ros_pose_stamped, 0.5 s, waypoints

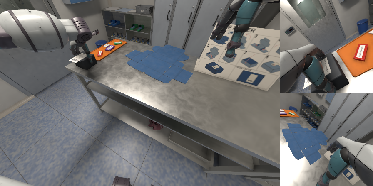R 659 -216 1088, 0 0 -100, 100 0 0, 119, tips 21 -14 152, 30 130 154, 6 130 155. L 811 547 862, 4 12 -99, -31 -94 -13, 117, tips 22 9 152, 29 -130 152, 5 -127 154. Base. Head 11 51. Camera 250 14 1234, 62 12 -77, 19 -98 0
right_pose: {position: {x: 0.6589, y: -0.2160, z: 1.0881}, orientation: {x: 0.707, y: 0.707, z: 0.000, w: 0.000}}
right_gripper: {position: 0.1190}
right_thumb: {thumb_x: 0.0213, thumb_y: -0.0135, thumb_z: 0.1519}
right_index: {index_x: 0.0300, index_y: 0.1296, index_z: 0.1536}
right_middle: {middle_x: 0.0057, middle_y: 0.1302, middle_z: 0.1545}
left_pose: {position: {x: 0.8114, y: 0.5473, z: 0.8619}, orientation: {x: -0.985, y: 0.160, z: -0.012, w: 0.062}}
left_gripper: {position: 0.1173}
left_thumb: {thumb_x: 0.0222, thumb_y: 0.0091, thumb_z: 0.1523}
left_index: {index_x: 0.0290, index_y: -0.1300, index_z: 0.1519}
left_middle: {middle_x: 0.0048, middle_y: -0.1273, middle_z: 0.1543}
base: {forward: 0.0000, left: 0.0000, turn_left: 0.000}
head: {pan: 0.188, tilt: 0.884}

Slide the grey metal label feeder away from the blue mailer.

right_pose: {position: {x: 0.6593, y: -0.2155, z: 1.0882}, orientation: {x: 0.707, y: 0.707, z: 0.000, w: 0.000}}
left_pose: {position: {x: 0.8101, y: 0.5436, z: 0.8552}, orientation: {x: -0.983, y: 0.161, z: -0.015, w: 0.085}}
left_gripper: {position: 0.1021}
left_thumb: {thumb_x: 0.0221, thumb_y: -0.0247, thumb_z: 0.1550}
left_index: {index_x: 0.0291, index_y: -0.1074, index_z: 0.1564}
left_middle: {middle_x: 0.0057, middle_y: -0.1121, middle_z: 0.1551}
base: {forward: -0.0001, left: -0.0001, turn_left: 0.000}
